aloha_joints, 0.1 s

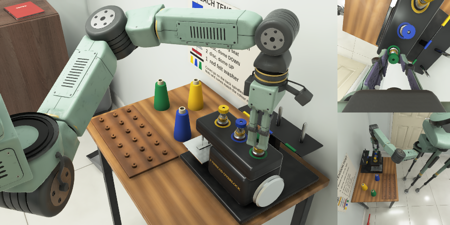R joints -44 112 79 100 66 96 5, 699 -86 197, 0 0 -100, 90 43 0, 32. Torso joints 578. Base. Camera 220 -506 715, 40 70 -59, 85 -52 -3
[-0.765, 1.957, 1.383, 1.739, 1.154, 1.676, 0.090, 0.26, 0.578, 0.000, 0.000, 0.000]

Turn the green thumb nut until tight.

[-0.769, 1.963, 1.387, 1.739, 1.150, 1.669, -0.385, 0.26, 0.578, 0.000, 0.000, 0.000]
